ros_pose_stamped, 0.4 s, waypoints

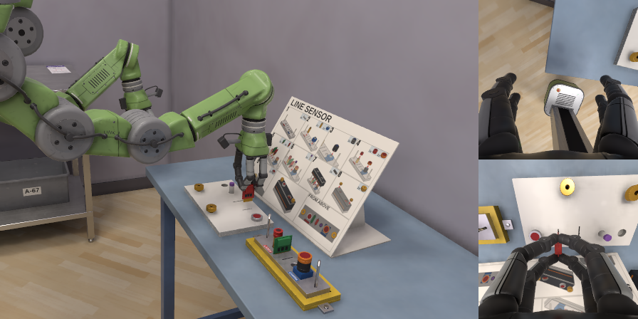R 627 -6 88, 0 0 -100, -11 99 0, 0, tips 19 -5 146, 18 6 146, -18 6 146, -18 -6 146. L 406 338 106, 19 -10 -98, 28 -95 15, 126, tips 18 74 147, 18 -74 147, -18 -74 147, -18 74 147. Base. Camera 231 -1022 598, 31 87 -38, 95 -31 6
right_pose: {position: {x: 0.6267, y: -0.0056, z: 0.0882}, orientation: {x: 0.054, y: -0.999, z: -0.001, w: 0.000}}
right_gripper: {position: 0.0000}
right_thumb: {thumb_x: 0.0190, thumb_y: -0.0053, thumb_z: 0.1455}
right_index: {index_x: 0.0184, index_y: 0.0059, index_z: 0.1457}
right_middle: {middle_x: -0.0184, middle_y: 0.0059, middle_z: 0.1459}
right_ring: {ring_x: -0.0184, ring_y: -0.0058, ring_z: 0.1457}
left_pose: {position: {x: 0.4059, y: 0.3380, z: 0.1063}, orientation: {x: 0.983, y: 0.149, z: 0.087, w: 0.064}}
left_gripper: {position: 0.1261}
left_thumb: {thumb_x: 0.0184, thumb_y: 0.0740, thumb_z: 0.1466}
left_index: {index_x: 0.0184, index_y: -0.0741, index_z: 0.1465}
left_middle: {middle_x: -0.0184, middle_y: -0.0741, middle_z: 0.1465}
left_ring: {ring_x: -0.0184, ring_y: 0.0741, ring_z: 0.1465}
base: {forward: 0.0000, left: 0.0000, turn_left: 0.000}

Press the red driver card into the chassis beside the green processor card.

right_pose: {position: {x: 0.6267, y: -0.0056, z: 0.0902}, orientation: {x: 0.054, y: -0.999, z: 0.000, w: 0.002}}
right_thumb: {thumb_x: 0.0183, thumb_y: 0.0092, thumb_z: 0.1372}
right_index: {index_x: 0.0184, index_y: -0.0162, index_z: 0.1335}
right_middle: {middle_x: -0.0184, middle_y: -0.0164, middle_z: 0.1328}
right_ring: {ring_x: -0.0184, ring_y: 0.0164, ring_z: 0.1326}
left_pose: {position: {x: 0.4064, y: 0.3373, z: 0.1064}, orientation: {x: 0.983, y: 0.149, z: 0.088, w: 0.064}}
base: {forward: -0.0003, left: -0.0001, turn_left: 0.000}
